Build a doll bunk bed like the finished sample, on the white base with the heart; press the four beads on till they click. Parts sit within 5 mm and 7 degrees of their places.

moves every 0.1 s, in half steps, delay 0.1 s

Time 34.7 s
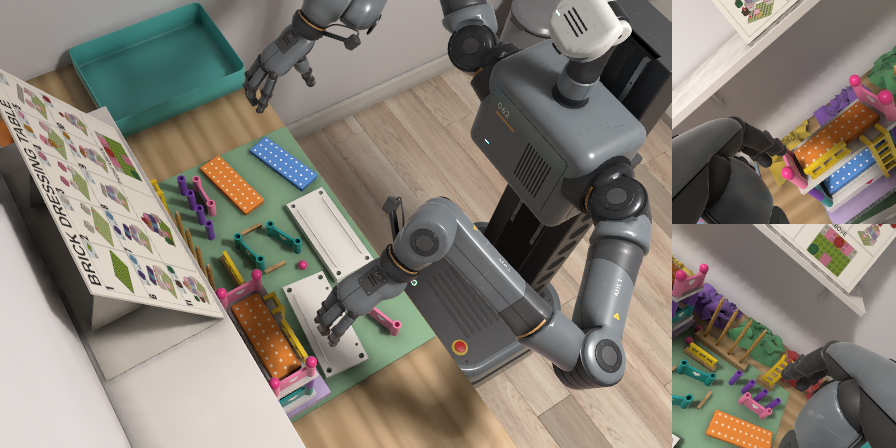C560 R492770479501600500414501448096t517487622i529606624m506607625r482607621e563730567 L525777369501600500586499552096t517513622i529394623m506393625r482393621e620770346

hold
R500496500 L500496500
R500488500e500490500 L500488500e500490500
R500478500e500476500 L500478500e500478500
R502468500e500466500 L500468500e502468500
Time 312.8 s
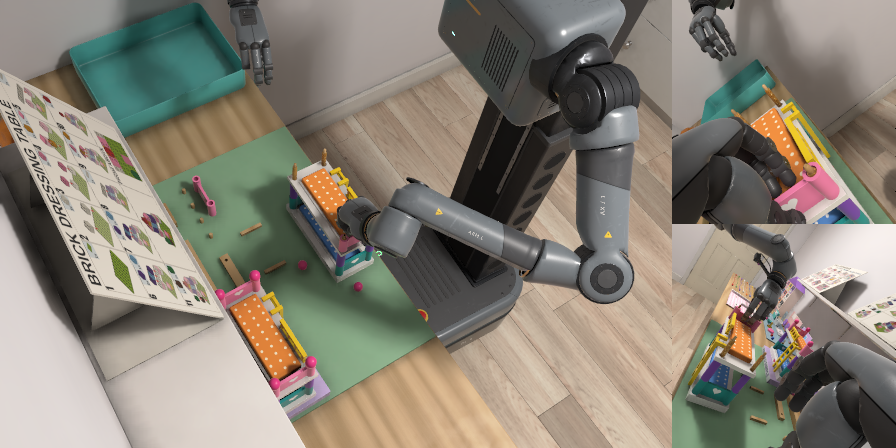C560 R478792511508594467520466408046t517516624i526578625m506578625r487540567e524708593 L532809424501600506552504414023t517472624i525433624m506434624r487460566e628762382

R486498480504516501500t500505500i500495500m500495500 L502468498502500500500
R477506468509524502500t500505500i499495500m500495500 L506456491504496501500
R471518457509530502500t500505500i500495500m500495500 L514452479507492505500
R468524453508532500500t500503499i500498499m500498499 L527454460507488507500
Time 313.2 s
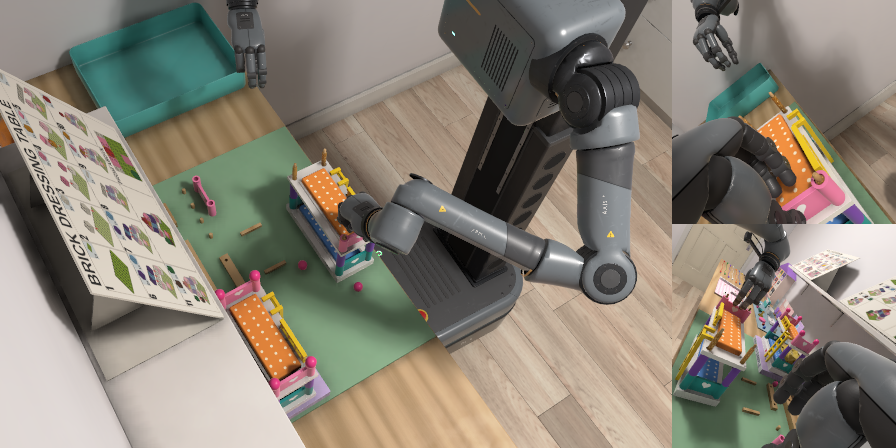C560 R474793506503596471508471405036t517520624i526573625m506573625r487540567e522710593 L533802423500600508553506416022t517472624i525433624m506434624r487460566e631759380

R466528454510534500500t500508498i500496499m500496499r500500498 L537456442508486509500
R464530454510536500500t500501500i500499500m500499500r500500499 L547462429510484508500
R466532454510534500500t500505499i500496500m500497499r500500499 L551470420512482510500
R469532455510534498500t500497501i500501501m500501501r500500501 L555478416512482510500e583478526
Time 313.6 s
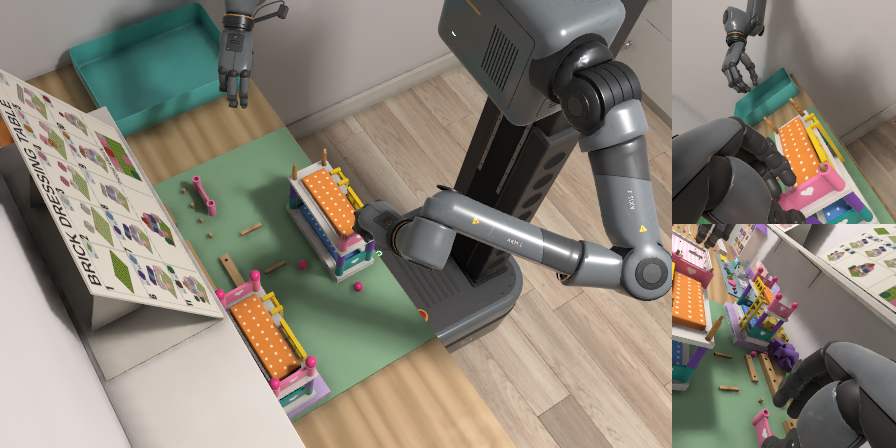C560 R468799498498597477486477404027t517526623i526569624m506569624r487540566e519715590 L540794413494599513560514422022t517472624i525433624m506434624r487460566e643753379

R467532456510536498500 L557484415510482510500e574488536
R467534456510536498500t500497501i500502500m500501501 L557490415508482511500
R469534455509534496500 L555496418508482511500
R471534457507532496500 L547502429508486509500
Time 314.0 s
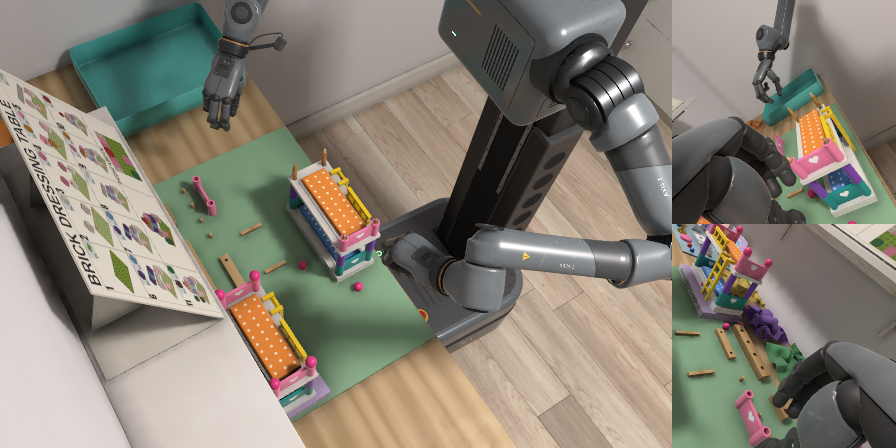C560 R460806488495599485461485409030t517524624i526570625m506570625r487540566e510717581 L552789395483597519569525432022t517472624i525433624m506434624r487460566e660750386

R470532461507532496500 L539506441505490507500
R470534463507532495500 L528512456505490505500
R466534464509534494500 L520516469505492503500
R466538464509534494500 L511514484502496502500
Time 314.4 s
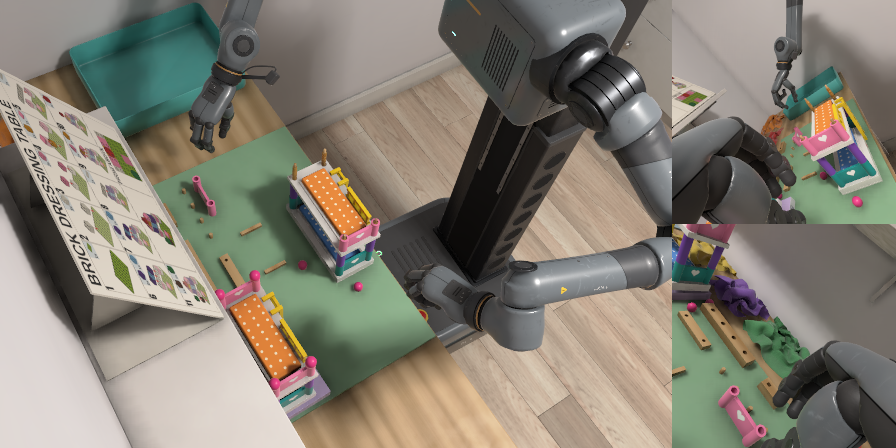C560 R453815478496600493438492422030t517523624i526570624m506570625r487540566e495707556 L561791381475594522573534441022t517472624i525433624m506434624r487460566e667752394

R466540464509534496500e473492397
R473542469507532495500e483508416 L500502500
R481540477507528495500e489518437
R491526487504518497500e496514460
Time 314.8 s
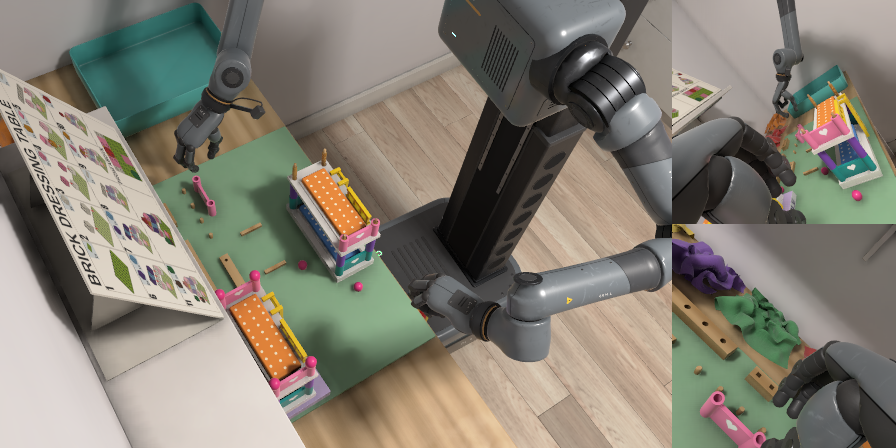C560 R446823471499600499421499439030t517523624i526570624m506570625r487540566e490708538 L562792380474594522574534442022t517472624i525433624m506434624r487460566e667752394

R501514496e499506484 Le502500498
Re500504498
hold
hold
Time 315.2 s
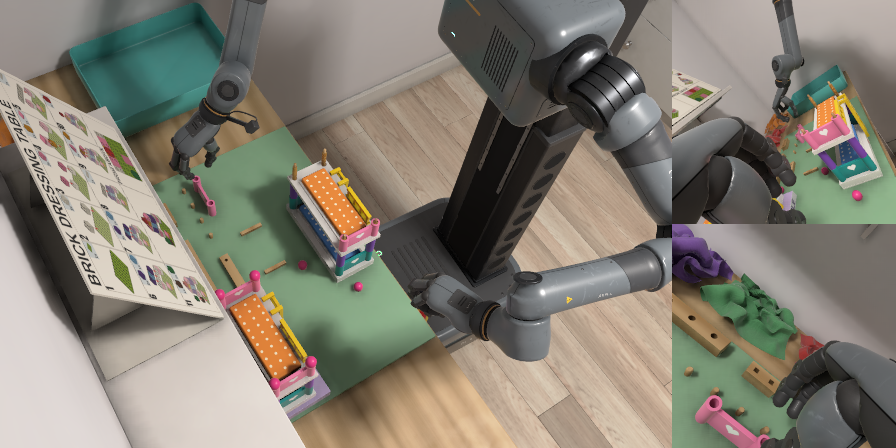C560 R446825470500600500418500443030t517523624i526570624m506570625r487540566e490708536 L562792380474594522574534442022t517472624i525433624m506434624r487460566e667752394

hold
hold
hold
hold
R504518491e499522494
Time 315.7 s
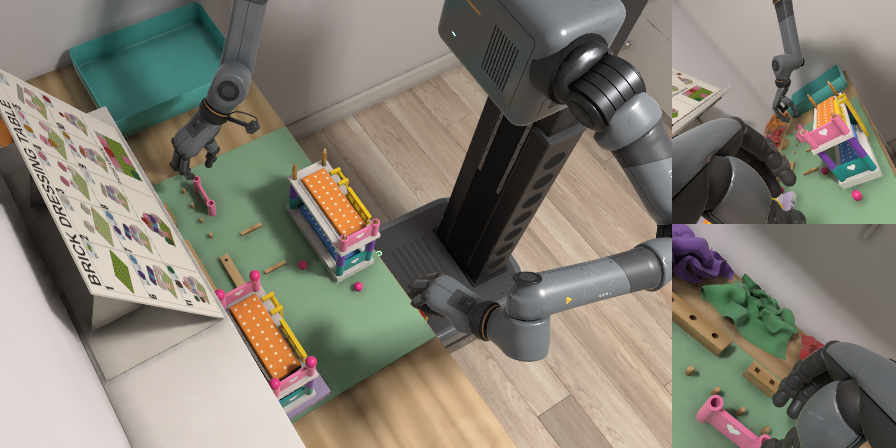C560 R446826470500600500418500443030t517523624i526570624m506570625r487540566e490709536 L562792380474594522574534442022t517472624i525433624m506434624r487460566e667752394

R506536480e500542490
R506548476e501558494
R504552477500502500500e503566493
R505550485e506562499
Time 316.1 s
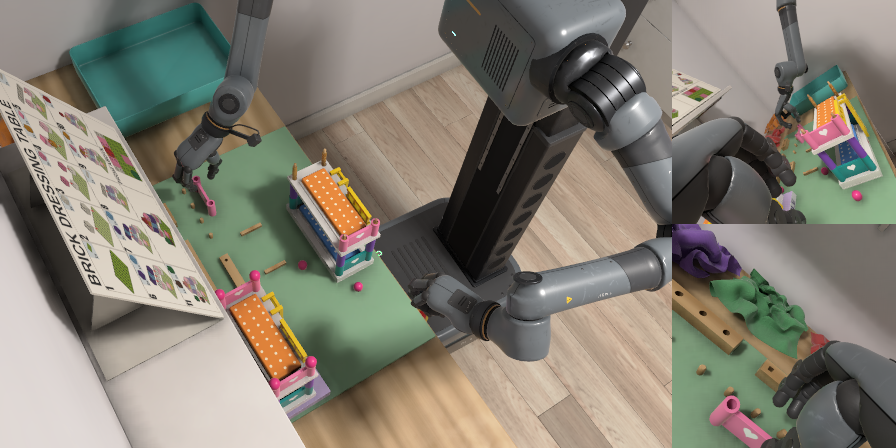C560 R447835466500600500417501444030t517523624i526570624m506570625r487540566e490720534 L561792380474594522574534442022t517472624i525433624m506434624r487460566e667752394

R504542491
R500532498500500500500
R500526500
R500514500
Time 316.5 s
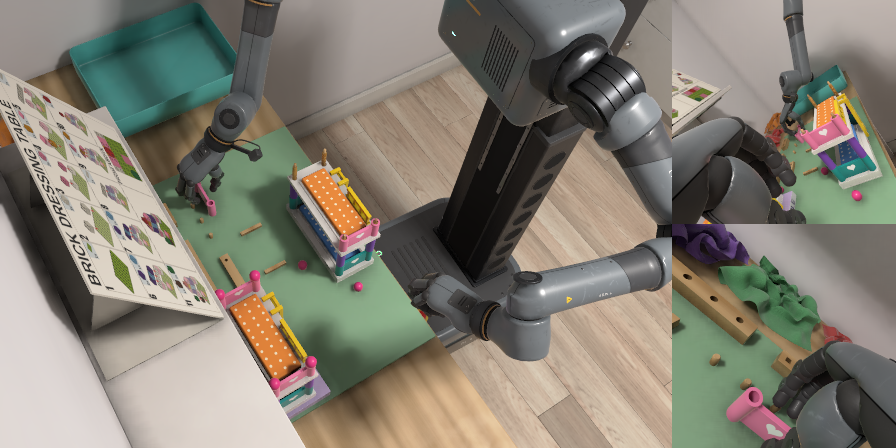C560 R447843465501600501417501444030t517523624i526570624m506570625r487540566e492728533 L562792380474594522574534442022t517472624i525433624m506434624r487460566e667752394

hold
hold
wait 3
R498498500
hold
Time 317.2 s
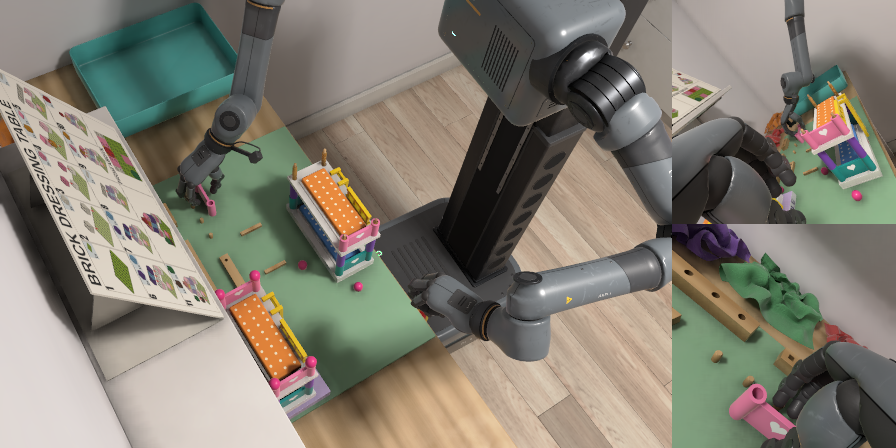C560 R447843465501600500417501444030t517523624i526570624m506570625r487540566e492728534 L561792380474594522574534442022t517472624i525433624m506434624r487460566e667752394

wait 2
Rt500506500i500496500m500494500
hold
Rt500506500i500496500m500494500
Rt500505500i500496500m500494500
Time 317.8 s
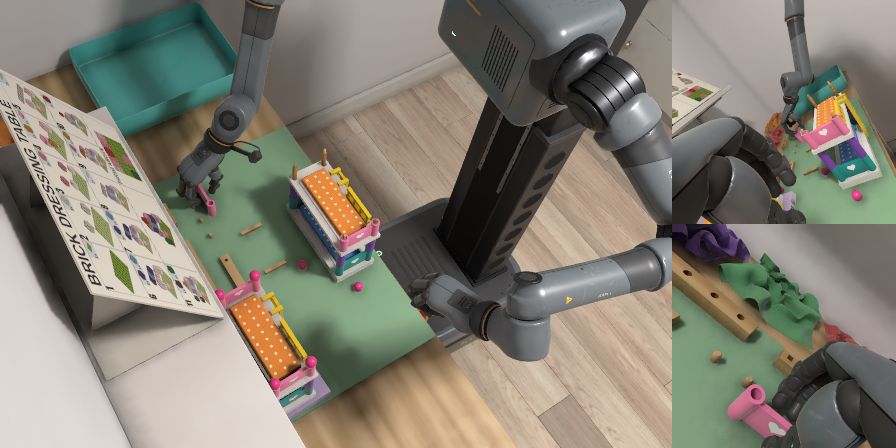C560 R447843465501600500417501444022t517527624i525567624m506566625r487540566e492728534 L562792380474594522574534442022t517472624i525433624m506434624r487460566e667752394

Rt500504500i500496500m500494500
Rt500505500i500496500m500494500
Rt500505500i500496500m500494500
Rt500505500i500496500m500494500
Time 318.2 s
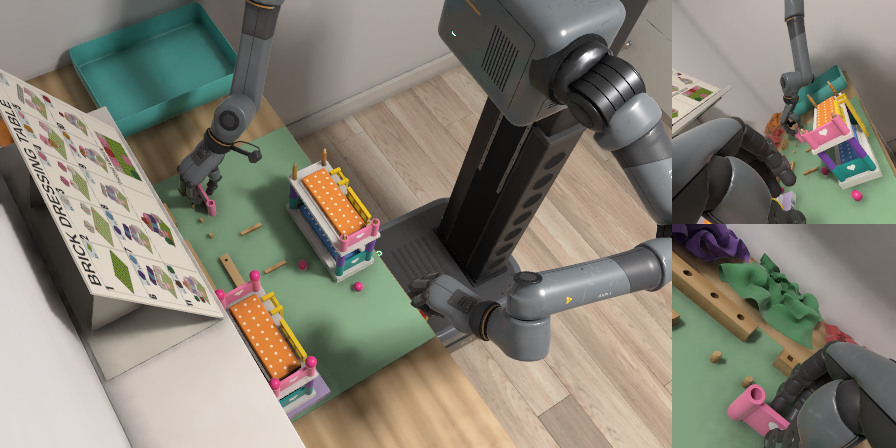C560 R447843465501600500417501444010t517534624i525562625m506558625r487540566e492728534 L562792380474594522574534442022t517472624i525433624m506434624r487460566e667752394

Rt500505500i500495500m500494500
Rt500500499i500495500m500499499
Rt500500499i500495500
Rt500507498i500499499m500496498
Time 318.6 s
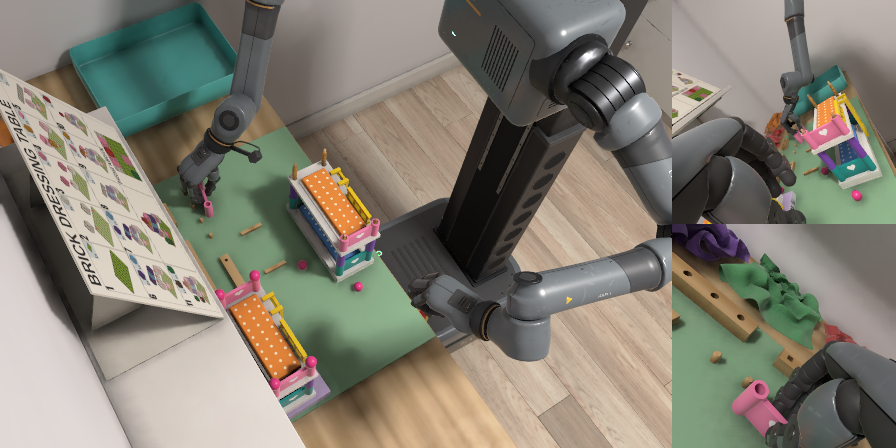C560 R447843465501600500417501444004t517535624i524558625m506554625r487540566e492728534 L562792380474594522574534442022t517472624i525433624m506434624r487460566e667752394

Rt501515496i500497498m500492497r500500498
Rt502522493i500494497m500489495r500500497
R500492500500498500500i499491497m500489495
R500478502500494500500r500500497
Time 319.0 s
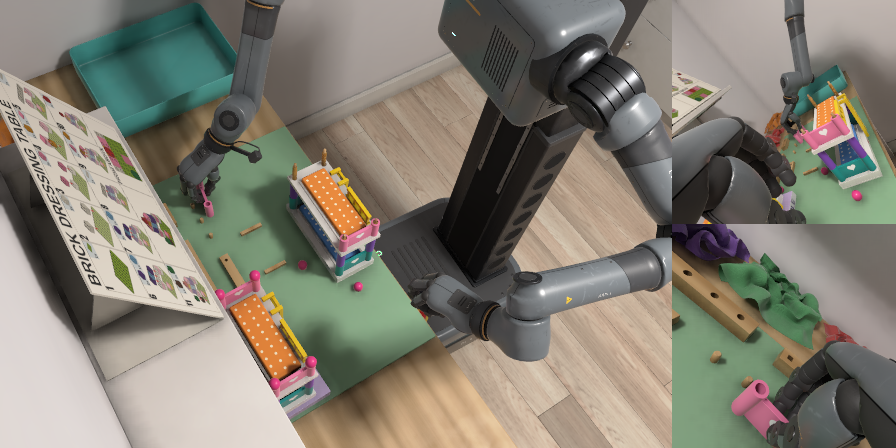C560 R447843465501600500417501444001t517539624i524558624m506554625r487540564e492728534 L562792380474594522574534442022t517472624i525433624m506434624r487460566e667752394

R504462501500486500500m500488494r500500497
R509450502500476500500
R516442501500468500500t502519492r500500497
R525440501500464500500
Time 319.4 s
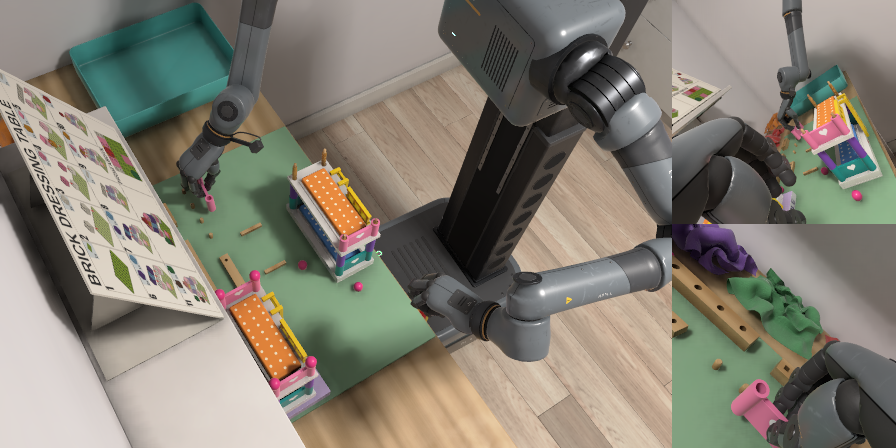C560 R449834465500600501426501433000t517538624i524557625m506553625r487540561e491720539 L562792380474594522574534442022t517472624i525433624m506434624r487460566e667752394

R531442500500464498500
R537446501500464498500r500501498
R541448502500464498500
R543452502500464500500
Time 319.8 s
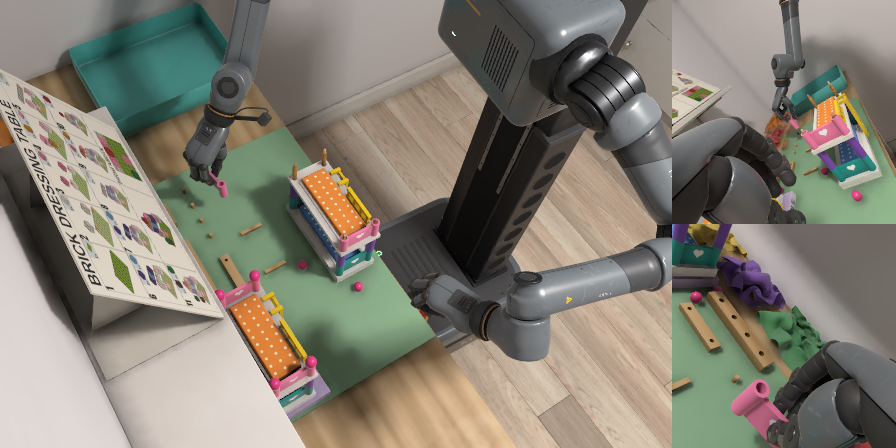C560 R456822465500600500447500416000t517539623i524557625m506553625r487541558e492711546 L561792380474594522574534442022t517472624i525433624m506434624r487460566e667752394

R545454501500464500500i499491496r500501499
R547456501500464498500
R549458500500464498500
R551458500500464498500
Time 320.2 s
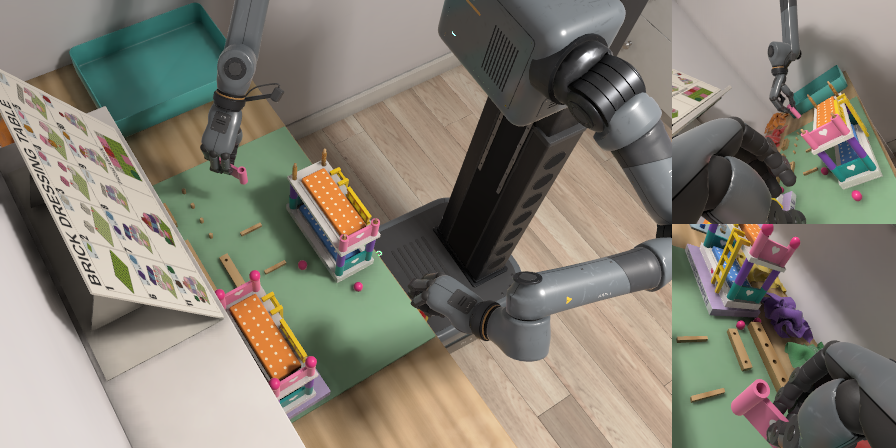C560 R464813465500600500468500405000t517538623i524557624m506553625r487542557e493706550 L562792380474594522574534442022t517472624i525433624m506434624r487460566e667752394

R551460500500464498500
R553462500502464500500
R555464501502464500500
R555464501500464498500
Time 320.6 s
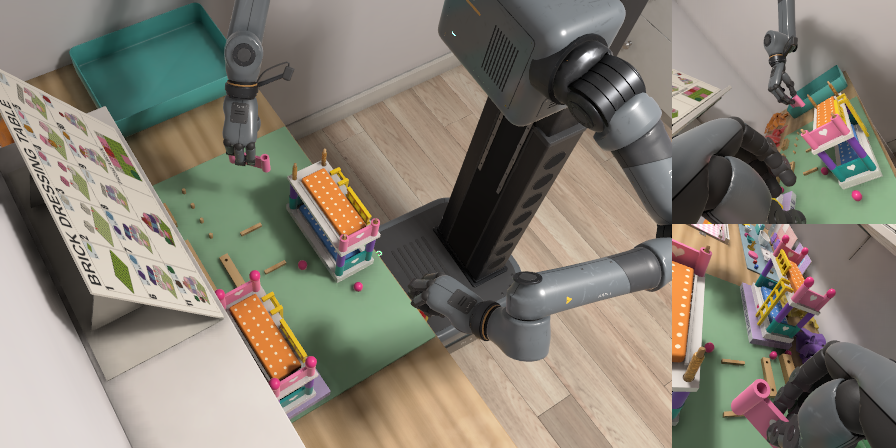C560 R477803465500600500498500400000t517538623i524557624m506553625r487542557e495698554 L561792380474594522574534442022t517472624i525433624m506434624r487460566e667752394

R555468501500464498500e507488513
R555468499500464500500
R557470501500464498500
R559472500500464498500
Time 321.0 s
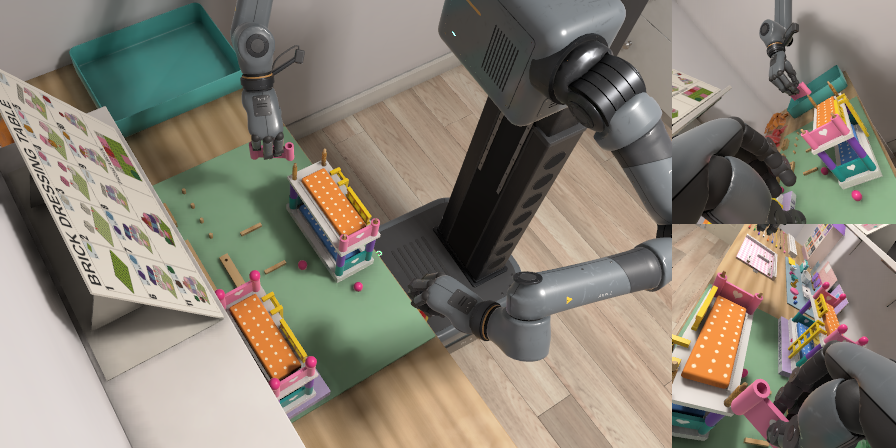C560 R489796465500600500525500403000t517538623i524557624m506553625r487542557e497694556 L562792380474594522574534442022t517472624i525433624m506434624r487460566e667752394

R559474500500464500500
R559478500502464500500
R553486500502468498500
R543496500500476498500
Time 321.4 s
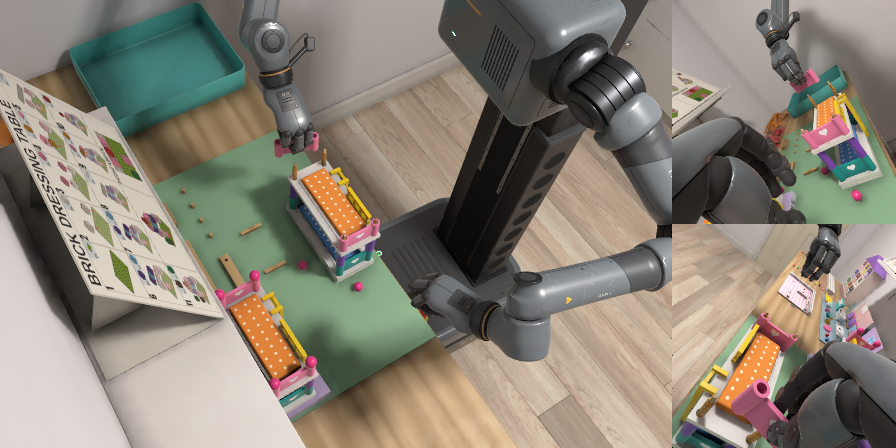C560 R502791466500600500550500413000t517538623i524557624m506553625r487542557e497692555 L562792380474594522574534442022t517472624i525433624m506434624r487460566e667752394

R525502501500484500500
R511502502
hold
R500500500500500498500
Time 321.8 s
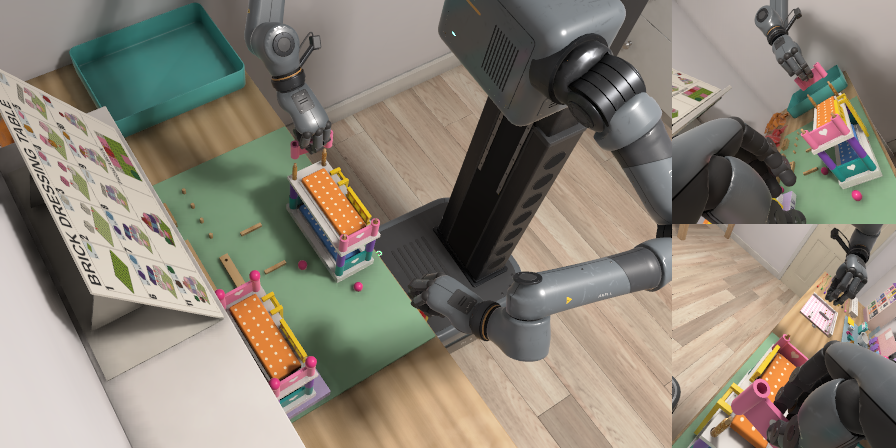C560 R507791466500600500558500419000t517538623i524557624m506553625r487542557e496692554 L561792380474594522574534442022t517472624i525433624m506434624r487460566e667752394

hold
hold
R500506500496492501500
R498510500494484501500
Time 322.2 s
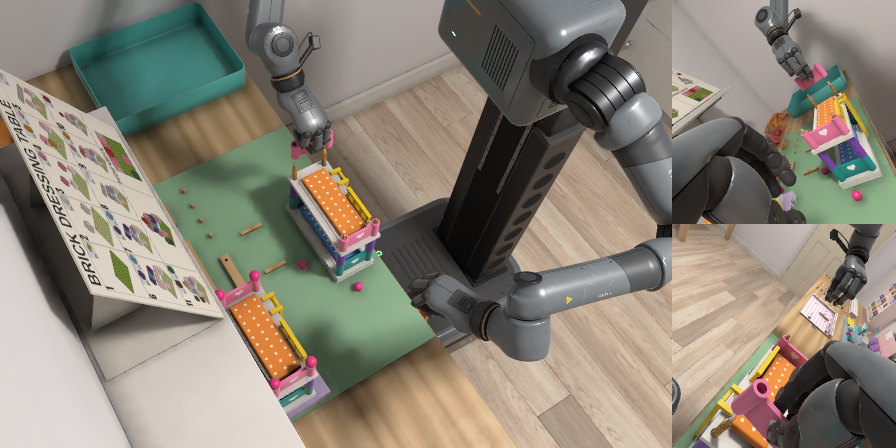C560 R507791466501600500559499419000t517538623i524557624m506553625r487542557e496693554 L562792380474594522574534442022t517472624i525433624m506434624r487460566e667752394

R498512502492480502500
R496512503492480502500
hold
R500502500498496500500
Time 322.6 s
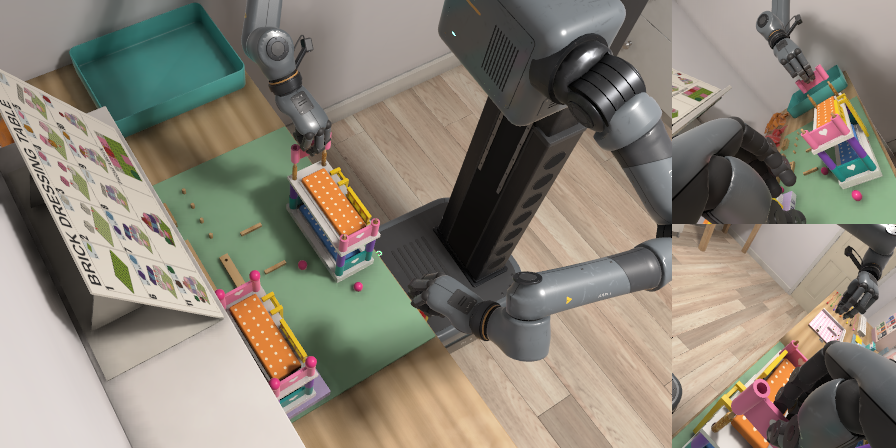C560 R506794466500600495570496428000t517538623i524557624m506553625r487542557e495697554 L561792380474594522574534442022t517472624i525433624m506434624r487460566e667752394

hold
R500500500
hold
R500504500
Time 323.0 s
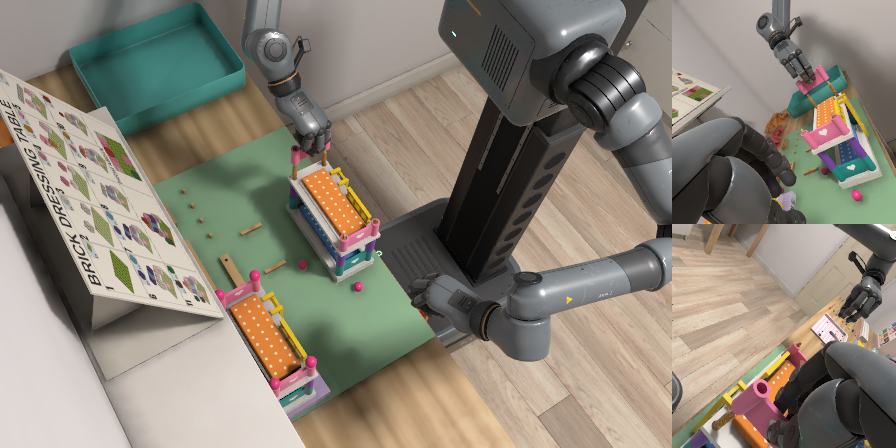C560 R506794466500600494570496429000t517538623i524557624m506553625r487542557e495697554 L562792380474594522574534442022t517472624i525433624m506434624r487460566e667752394

R500508500
R500510500
R500508500
R500508500
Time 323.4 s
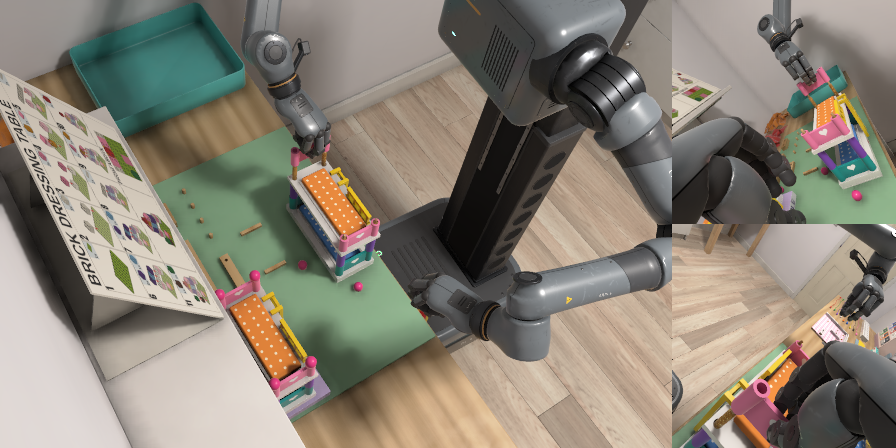C560 R506795466500600494570496429000t517538623i524557624m506553625r487542557e495698554 L562792380474594522574534442022t517472624i525433624m506434624r487460566e667752394

R500508500
R496506499
R493504497
R497502496
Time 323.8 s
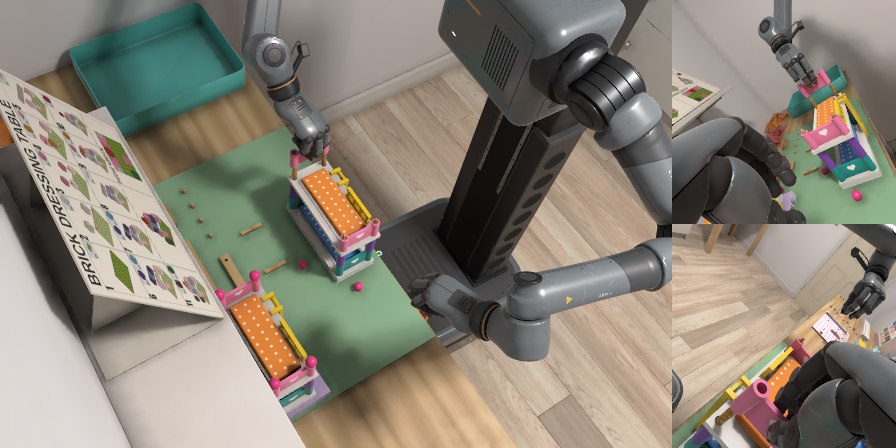C560 R505797465500600494570496429000t517538623i524557624m506553625r487542557e495699553 L562792380474594522574534442022t517472624i525433624m506434624r487460566e667752394

R503502495
R506500499
R507500503
R501500506
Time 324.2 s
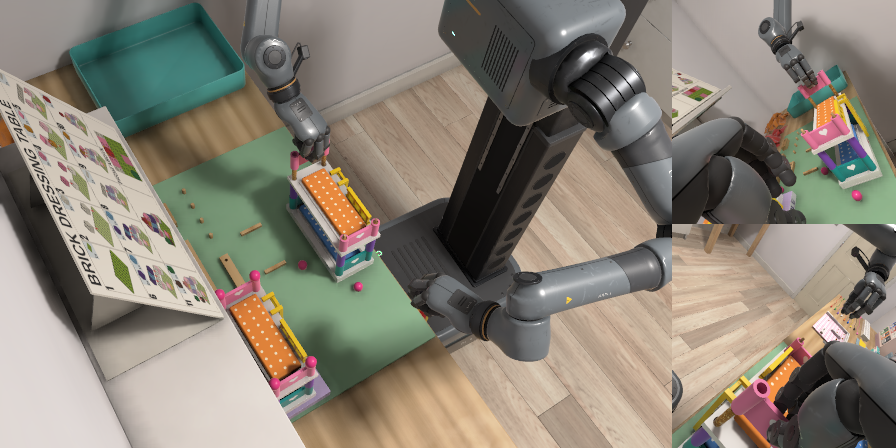C560 R506797465500600494570496429000t517538623i524557624m506553625r487542557e494699553 L562792380474594522574534442022t517472624i525433624m506434624r487460566e667752394

R498502509500502500500
R495502505
R494502501
hold
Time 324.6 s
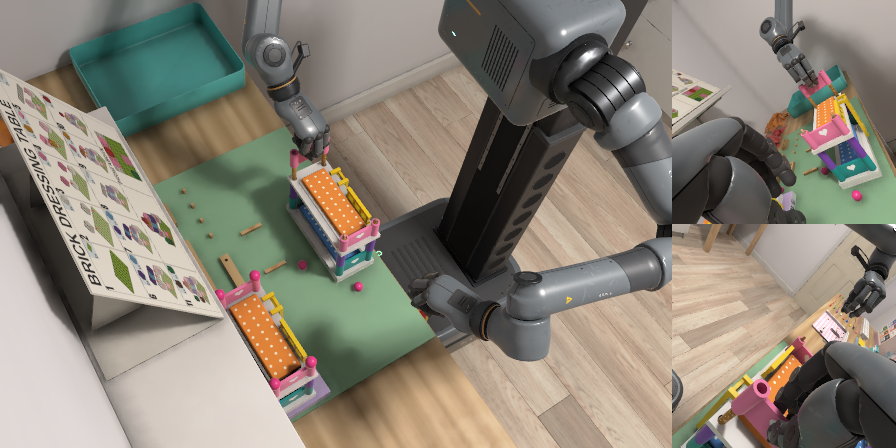C560 R505798466500600494569495428000t517538623i524557624m506553625r487542557e495699554 L562792380474594522574534442022t517472624i525433624m506434624r487460566e667752394

R501502496t501518493r500501499
R503504495
R502508498
R500512500
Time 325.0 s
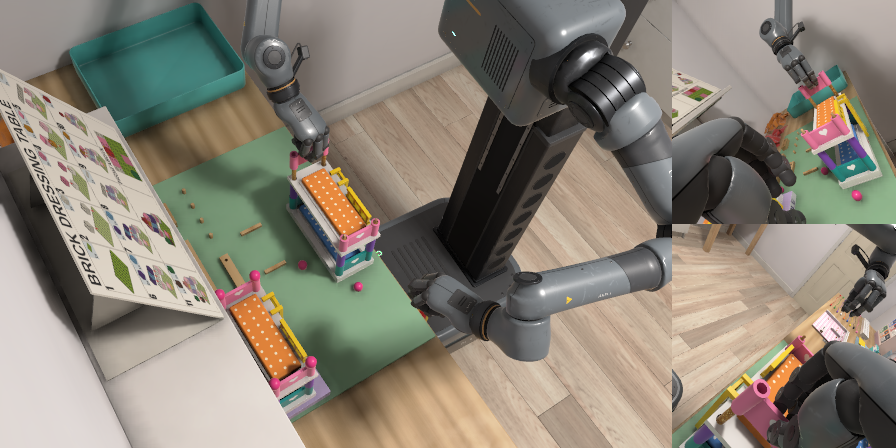C560 R506798465500600494569496428000t517538623i524557624m506553625r486543556e494700553 L562792380474594522574534442022t517472624i525433624m506434624r487460566e667752394

R500512500
R500510500
R500510500
R500512500
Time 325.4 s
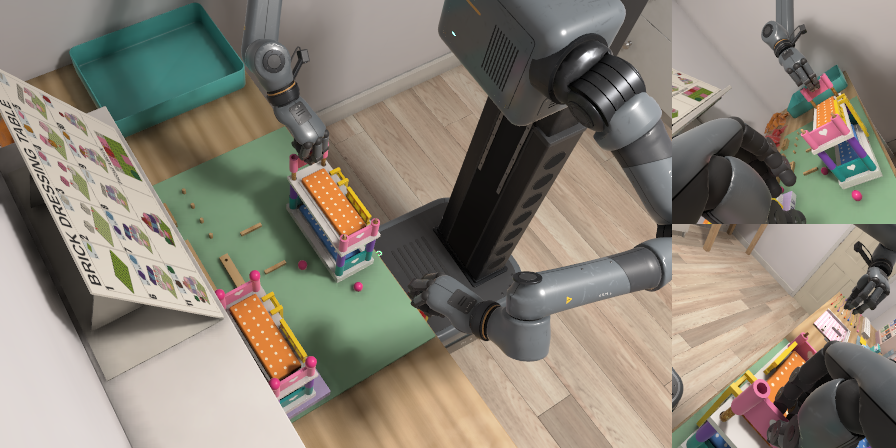C560 R506801465500600494569496428000t517538623i524557624m506553625r486543556e494702552 L562792380474594522574534442022t517472624i525433624m506434624r487460566e667752394

R500512500
R500510500
R500510500
R500512500
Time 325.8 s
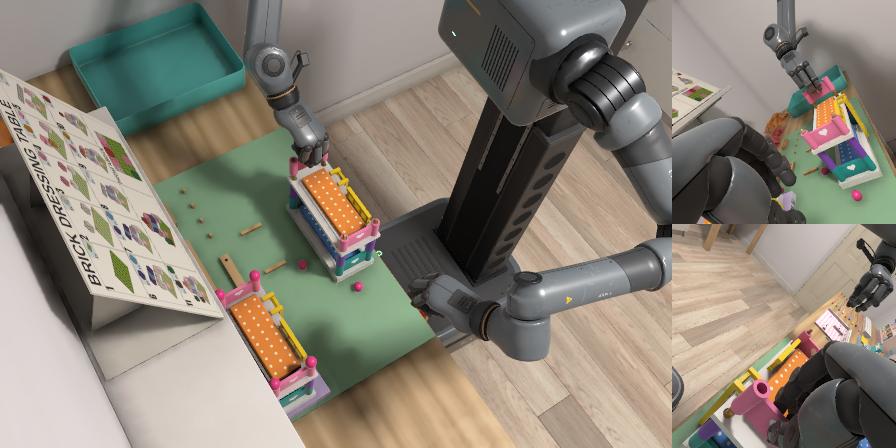C560 R506804465500600494569496428000t517538623i524557624m506553625r486543556e493703552 L562792380474594522574534442022t517472624i525433624m506434624r487460566e667752394

R500512500
R500510500
R500510502
R500512502
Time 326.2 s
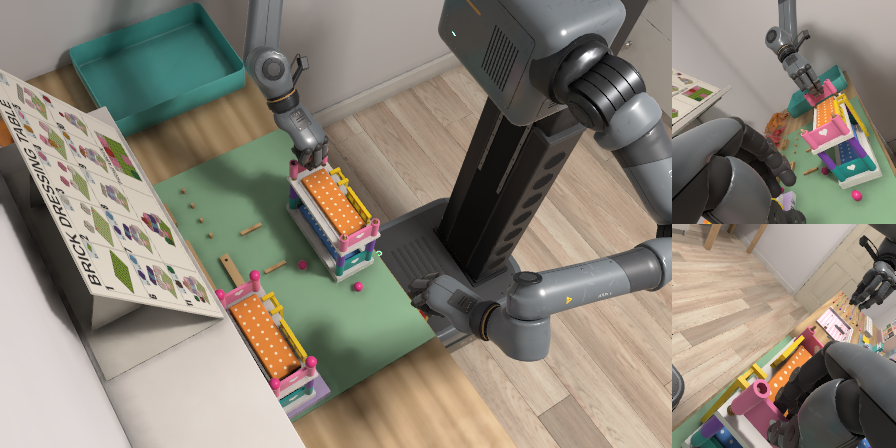C560 R506806465500600494569496428000t517538623i524557624m506553625r486543556e493705551 L562792380474594522574534442022t517472624i525433624m506434624r487460566e667752394

R500512500
R500512500
R500510500
R500510500
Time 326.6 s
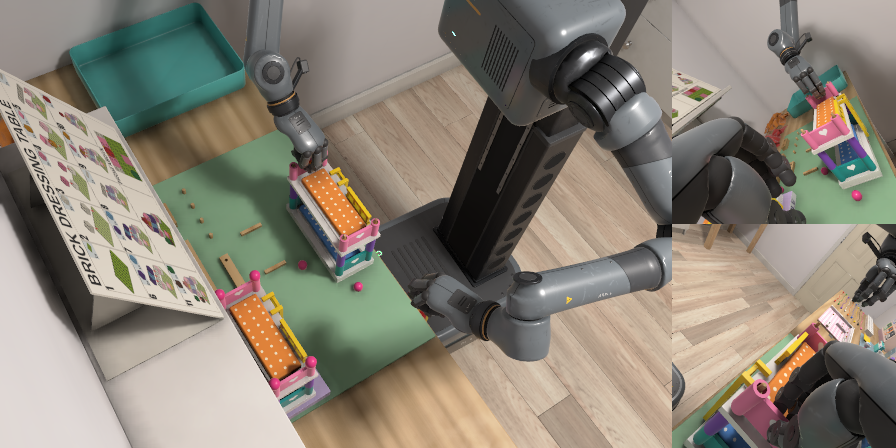C560 R506809465500600494569496428000t517538623i524557624m506553625r486543556e493706551 L562792380474594522574534442022t517472624i525433624m506434624r487460566e667752394

R500508500
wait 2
Rt501511496i500495498m500493496
Rt500502500i500499500m500499500
Rt500499500i500501500m500501500
Rt500499500i500502500m500502500
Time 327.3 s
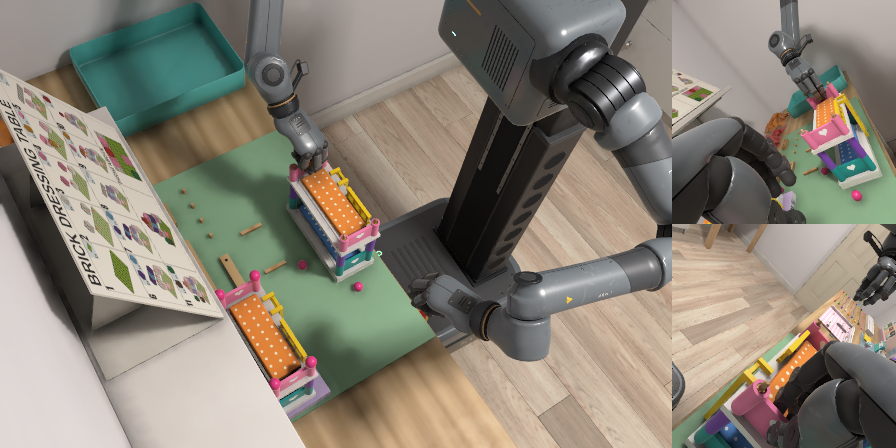C560 R506809465500600494569495428003t517537624i524558624m506554626r486543556e493707550 L562792380474594522574534442022t517472624i525433624m506434624r487460566e667752394

Rt500499500i500502500m500502500
Rt500498500i500503500m500502500
Rt500493499i501507500m500510499r500499503
Rt500492499i501508500m500510499r500498506
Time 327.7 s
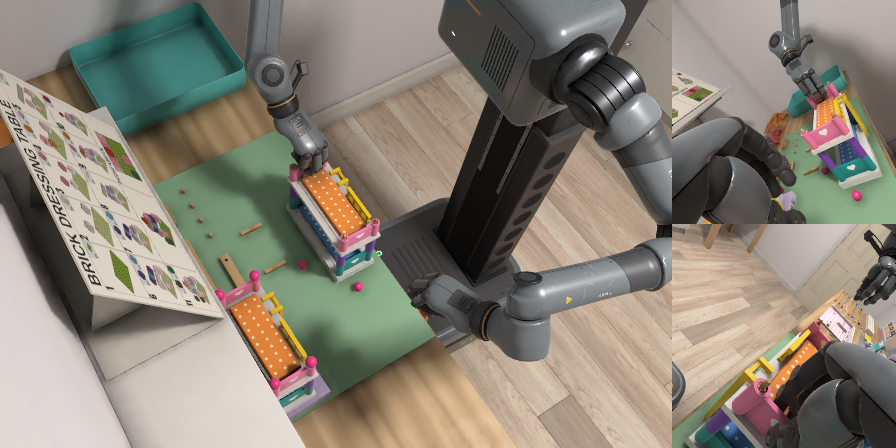C560 R506810465500600494569496428010t517534624i525562624m506558625r486543557e493707550 L561792380474594522574534442022t517472624i525433624m506434624r487460566e667752394

Ri500505501r500497507
Rt500497500i500501500r500498506
Ri500499500r500499505
Rr500500503
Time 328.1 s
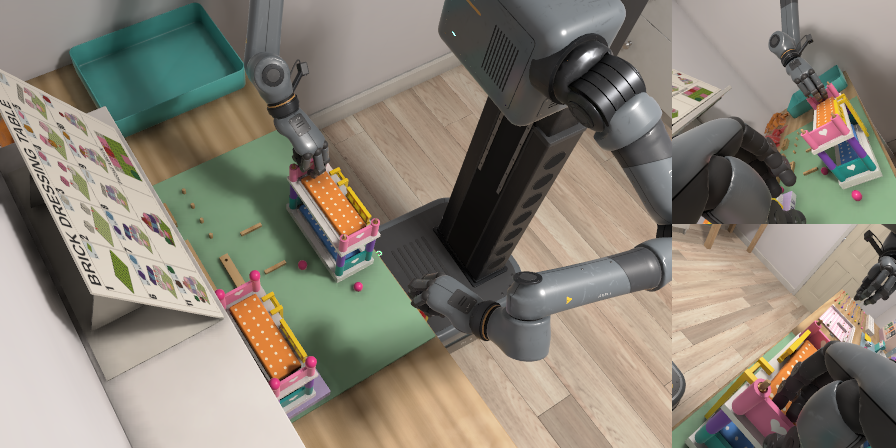C560 R506810465500600494569496428022t517528623i525567625m506566624r487540564e493707550 L562792380474594522574534442022t517472624i525433624m506434624r487460566e667752394

hold
hold
R500484500 L489496506500502498500t500505500i500496501m500496501
R500468502 L474496515497504496500t500506500i500495501m500494501
R496458509497506496500 L459504529495506497500m500495500
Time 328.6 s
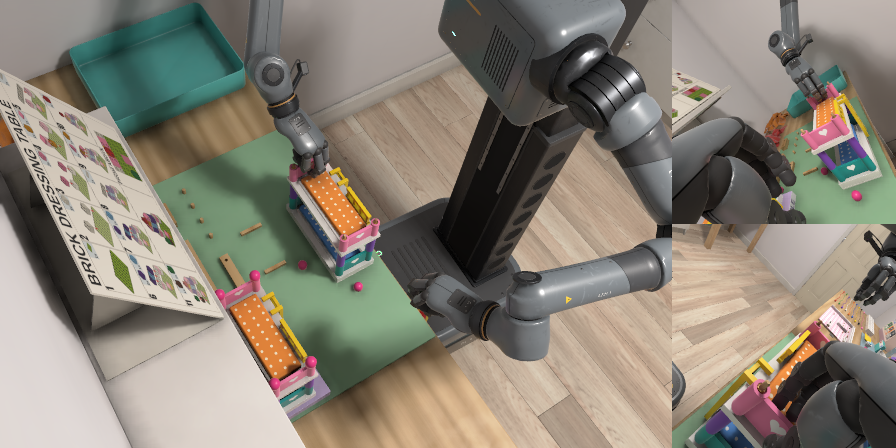C560 R506807465500600494569496428022t517528623i525566624m506566624r487540566e493705551 L560792381475594523574533441027t517475624i525431625m506432625r487460566e665752392

R486454521495514495500 L447514539495508495500i500498500
R475452540493518493500 L430522549493510493500
R465454558492520489500 L419528555492512491500
R456462574489524488500 L416534558490512492500
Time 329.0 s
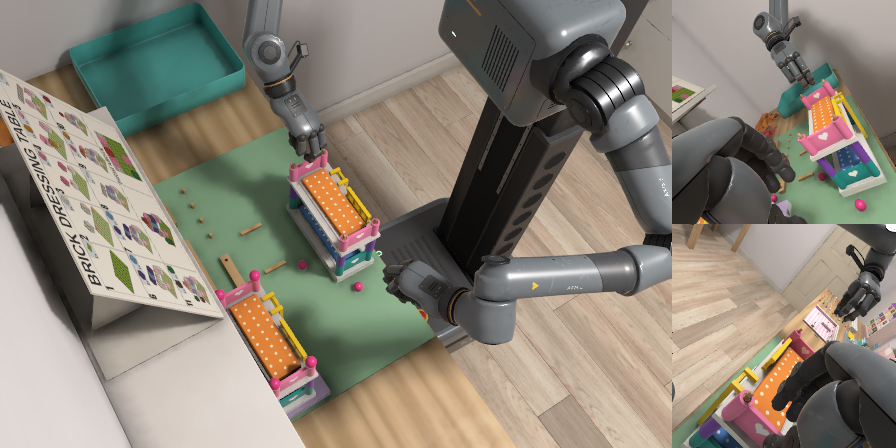C560 R503799470502600491563491423022t517528623i525566624m506566624r487540566e497702560 L550795388480596520571528436033t517478624i526428625m506428624r487460566e658753387

R451468581490526490500 L416540558490512492500
R450476587490526490500 L416542558490512492500
R448482588488526492500 L415544556490512492500
R448488588486526493500 L417548555489512494500
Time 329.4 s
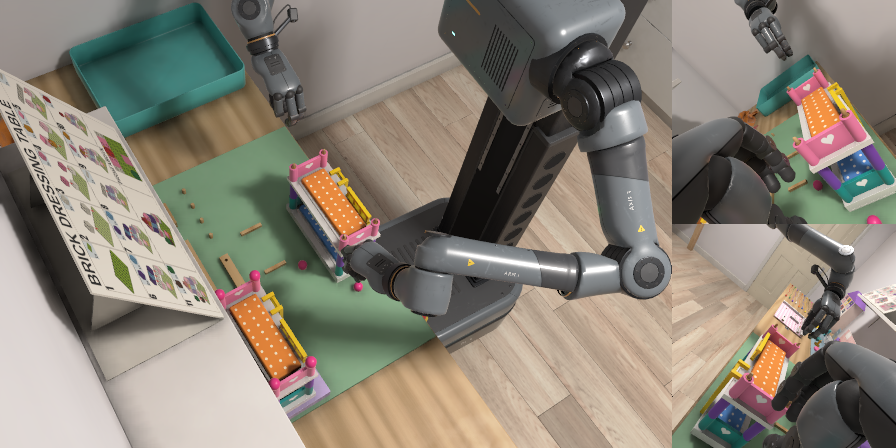C560 R491791489508598481544479413022t517528623i525566624m506566624r487540566e511699581 L529804402490598515565518426034t517478624i526428625m506428624r487460566e633760381

R449492583488526492500 L417552555489512494500
R456500574491522494500 L419556555489512494500
R463506562491518496500 L425558552489512494500
R474512546493514497500 L436558545491512494500
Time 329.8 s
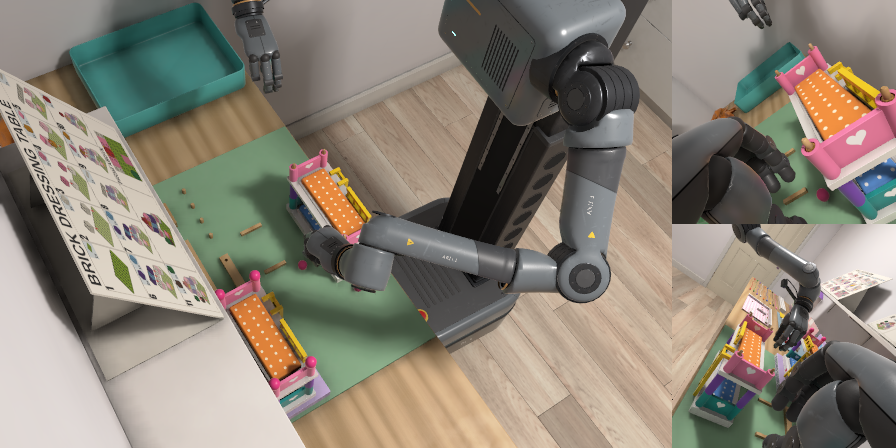C560 R481790506509595471527469409022t517528623i525566624m506566624r487540566e519699588 L512816413496600507559508420034t517478624i526428625m506428624r487460566e611765385

R483516530495510497500 L448556537491510496500
R491512514498506498500 L466550523493508497500
R498504502 L482542512496506499500
L493524505
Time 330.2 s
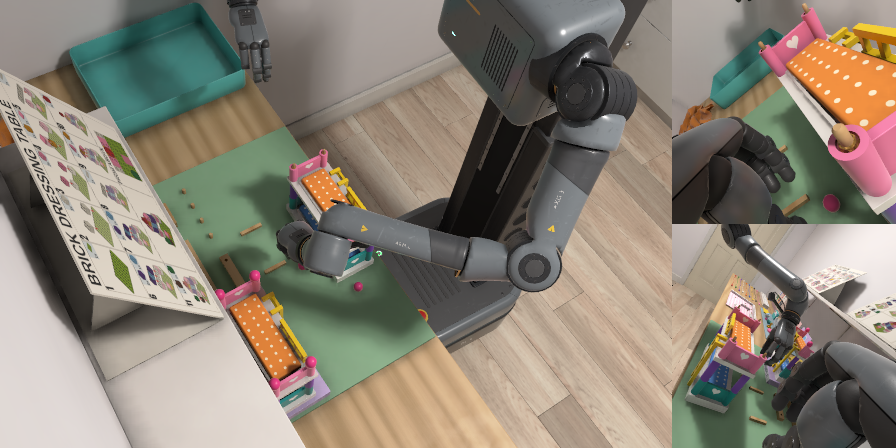C560 R478792511508594467520466408022t517528623i525566624m506566624r487540566e519699588 L503826420500600502553501415034t517478624i526428625m506428624r487460566e600767389

L498506500498500500500
hold
hold
L506516509
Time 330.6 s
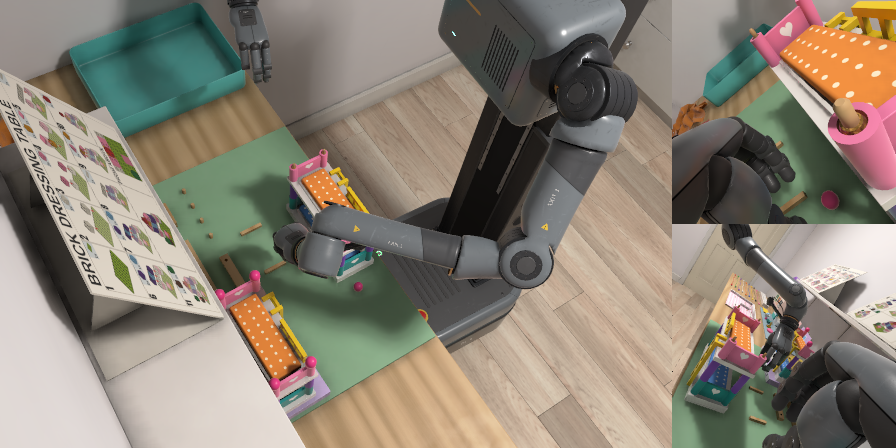C560 R478792511508594467520466408022t517528623i525566624m506566624r487540566e519699588 L502829420501600500552500415034t517478624i526428625m506428624r487460566e598767390

L512534518
L517548523
L517552523
L509548516
